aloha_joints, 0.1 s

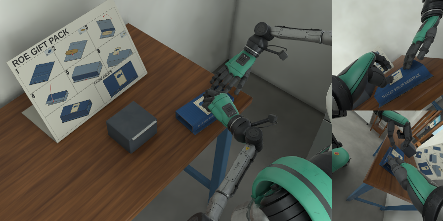R joints 83 33 -99 52 139 -67 -96, 566 -155 828, 0 14 -99, -12 98 13, 30, tips 55 104 74, 27 143 97, 5 153 102, -18 145 97, -40 123 85. L joints 32 24 -66 108 -48 -67 80, 526 -5 891, 74 -2 -67, -67 3 -74, 22, tips 15 -28 124, 23 -65 125, 6 -65 125, -10 -40 66, -22 -39 60. Torso joints 260. Base. Camera -135 641 1953, 52 -37 -77, -58 -81 -1
[0.562, 0.416, -1.153, 1.887, -0.833, -1.165, 1.393, 0.23, 0.015, -0.028, 0.124, 0.023, -0.065, 0.125, 0.006, -0.065, 0.125, -0.010, -0.040, 0.066, -0.022, -0.039, 0.060, 1.450, 0.583, -1.727, 0.909, 2.431, -1.169, -1.682, 0.31, 0.055, 0.104, 0.074, 0.027, 0.143, 0.097, 0.005, 0.153, 0.102, -0.018, 0.145, 0.097, -0.040, 0.123, 0.085, 0.260, 0.000, 0.000, 0.000]

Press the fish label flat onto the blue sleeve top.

[0.573, 0.545, -1.148, 1.945, -0.790, -0.978, 1.439, 0.23, 0.015, -0.028, 0.124, 0.024, -0.064, 0.125, 0.006, -0.065, 0.125, -0.010, -0.040, 0.067, -0.021, -0.039, 0.060, 1.459, 0.565, -1.761, 0.902, 2.389, -1.158, -1.656, 0.15, 0.055, 0.104, 0.074, 0.027, 0.143, 0.097, 0.008, 0.129, 0.121, -0.018, 0.145, 0.097, -0.040, 0.123, 0.085, 0.259, 0.000, 0.000, 0.000]
